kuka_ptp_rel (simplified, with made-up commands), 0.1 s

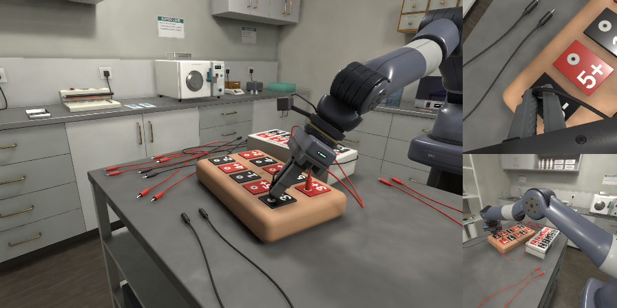R joints 4 74 29 -24 52 48, 810 -127 940, 40 -35 -84, -67 -75 0, 10. Torso joints 549. Base. Camera 1168 161 1170, -61 -72 -34, -77 64 2

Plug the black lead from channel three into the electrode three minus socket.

PTP_REL {A1 -0.01, A2 0.24, A3 0.07, A4 -0.10, A5 -0.28, A6 0.16}
GRIP(0.0)
